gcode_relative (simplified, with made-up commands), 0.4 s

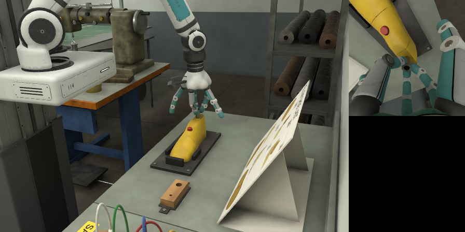R 422 312 119, 3 4 -100, 10 99 4, 11, tips 0 -14 147, 89 -29 145, 8 11 146, -8 11 147, -99 -32 140. Camera 729 -790 568, -31 87 -38, 94 33 -4

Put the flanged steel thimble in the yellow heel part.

G91 G1 X-0.4 Y0.3 Z-12.1 A0.0 B0.0 C0.0 S0.0
